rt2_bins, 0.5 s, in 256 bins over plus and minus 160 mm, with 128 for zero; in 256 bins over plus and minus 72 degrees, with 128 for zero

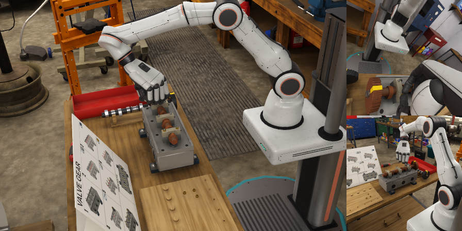R 564 -92 152, 1 1 -100, -78 62 0, 0, tips 25 53 155, 26 78 158, 9 61 105, -14 57 94, -30 55 84. Base. Camera 758 1172 958, -17 -81 -56, -97 24 -5

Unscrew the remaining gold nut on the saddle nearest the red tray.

0 125 129 128 128 128 216 254 129 133 126 128 126 126 128 128 123 128 128 123 128 129 124 128 128 128
